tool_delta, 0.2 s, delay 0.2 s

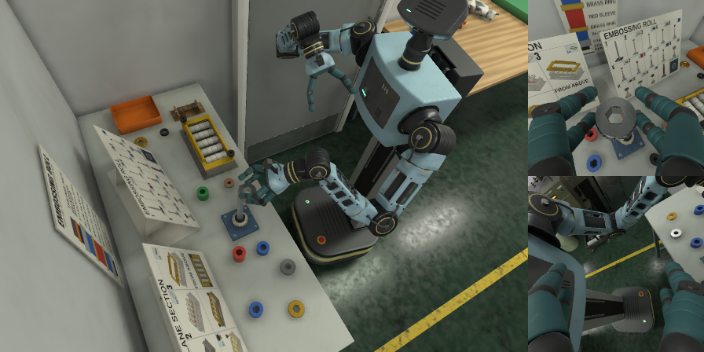R 252 681 737, 44 64 -64, -89 41 -20, 112, tips 19 -66 131, 19 66 131, -19 66 131, -19 -66 131. L 5 814 488, -84 54 -6, -7 0 100, 43, tips 19 30 131, 19 -30 131, -19 -31 131, -19 31 131. Base. Camera 1893, 6 83 55, 100 -7 0

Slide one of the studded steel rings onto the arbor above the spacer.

R500500499500500500500 L506538522495501503499t500500500i500500500m500527493r500473493
